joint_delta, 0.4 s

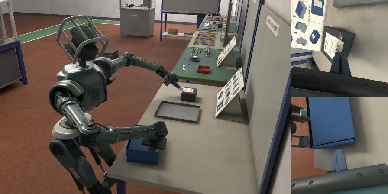R joints 82 44 -87 79 115 -89 -66, 474 -192 112, -32 39 -86, 94 22 -25, 0. L joints 91 85 -121 53 164 -34 -164, 464 716 90, 78 1 -63, -63 -1 -78, 3. Torso joints 370. Base. Camera 748 -1228 903, -25 87 -42, 96 28 1

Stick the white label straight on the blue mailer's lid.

R500498500498500499500500 L510495504494471492528497 B500500500
